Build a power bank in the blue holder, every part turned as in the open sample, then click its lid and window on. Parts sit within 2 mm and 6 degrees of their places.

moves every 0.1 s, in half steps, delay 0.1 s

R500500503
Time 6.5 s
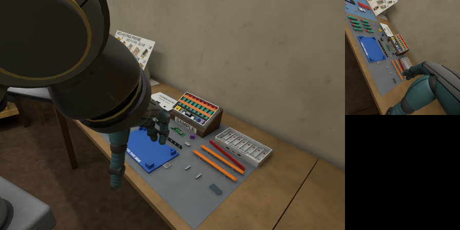C531 R492548303500600500543500590081t513490603i518589604m503590605e421545260

B503498495
B509491482
B518482465
B527473450
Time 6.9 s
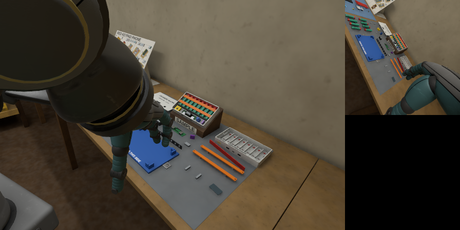C531 R494548301501600500546499589081t513490603i518589604m503590605e422545260

B533467439
B536463432
B536463430
B534465433
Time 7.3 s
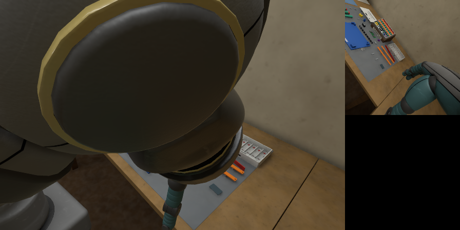C531 R514548287500600500563500578081t513490603i518589604m503590605e436545261

B529470442
B523477456
B515486473
B506495489
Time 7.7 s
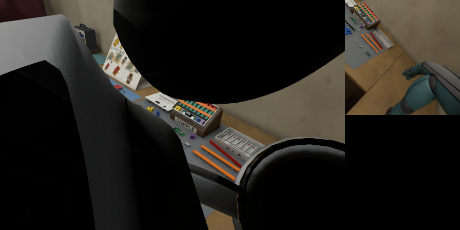C531 R525548275500600500573500569081t513490603i518589604m503590605e443545260

hold
hold
hold
R504500502
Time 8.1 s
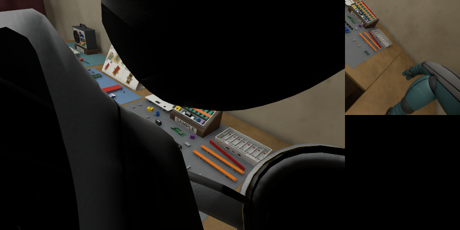C531 R524548274500600500573499568081t513490603i518589604m503590605e443545260

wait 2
R501502502
R501512502e500512500
R501530502e500530500
R503548503e499548498
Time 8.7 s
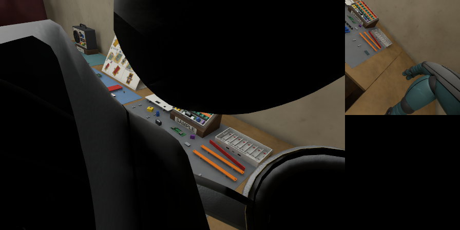C531 R525549274500600500573499568081t513490603i518589604m503590605e443547260

R503560503e496554498
R501558502e496554498
R501554502e497552500
R500544503e501550502
